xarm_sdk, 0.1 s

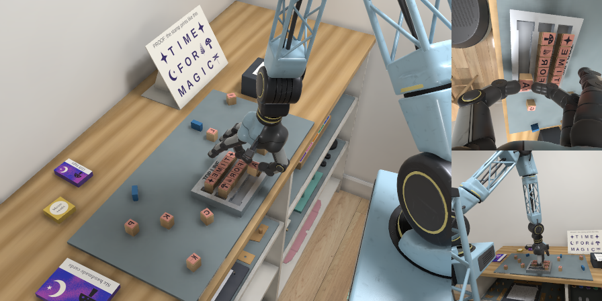R 462 -321 76, 18 -7 -98, 97 -13 19, 18, tips 0 -23 158, 30 105 171, 0 18 160, -30 106 170. Base. Camera 199 599 996, 26 -69 -67, -94 -35 0
arm.set_servo_cartesian([462.4, -320.8, 76.1, 169.0, 2.5, 81.8])
arm.set_gripper_position(103)
arm.move_thumb(0.0, -23.3, 158.1)
arm.move_index(30.3, 105.5, 170.7)
arm.move_middle(0.0, 18.4, 159.8)
arm.move_ring(-30.3, 105.7, 170.3)
base.move(0.0, 0.0, 0.0)

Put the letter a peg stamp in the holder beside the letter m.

arm.set_servo_cartesian([462.7, -320.6, 69.0, 169.1, 2.4, 81.4])
arm.set_gripper_position(21)
arm.move_thumb(0.0, -20.7, 157.0)
arm.move_index(30.3, 105.1, 170.9)
arm.move_middle(0.0, 15.0, 157.8)
arm.move_ring(-30.3, 106.2, 170.0)
